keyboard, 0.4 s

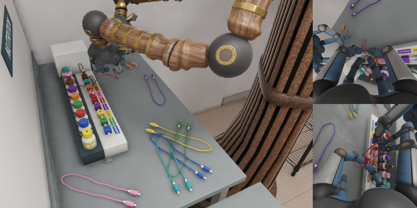R -169 512 985, -3 67 -74, -100 1 4, 7, tips 0 -14 161, 129 0 171, -1 13 161, -116 0 177. L -186 508 887, -1 83 56, 66 42 -62, 28, tips 0 24 179, 24 0 179, 0 -24 179, -24 0 179. Base. Camera 1562, 0 63 78, 100 -1 0

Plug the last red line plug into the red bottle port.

R> a2 f10 s21 k2 q2 x7 thumb 0 -3 4 index -2 0 1 middle 0 7 7 ring 4 0 1 L> d12 r26 w36 i5 q7 l2
